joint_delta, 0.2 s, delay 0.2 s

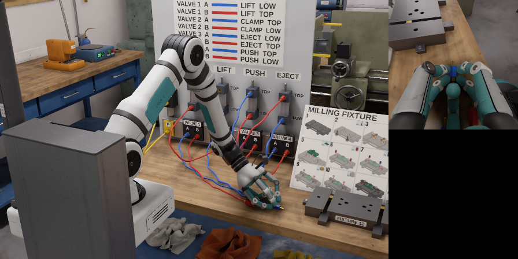R joints 9 48 107 111 -55 114, 507 -265 14, -16 -75 -64, -47 62 -62, 23, tips 0 -24 147, 23 -8 146, 9 10 146, 12 -17 93, -12 -6 146. Torso joints 716. Base. Camera -719 -664 799, 81 45 -38, 47 -88 -3

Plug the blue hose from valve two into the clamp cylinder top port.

R500501500500501500483t500500500i500500500m487489491r500500501l514509490 B500500500
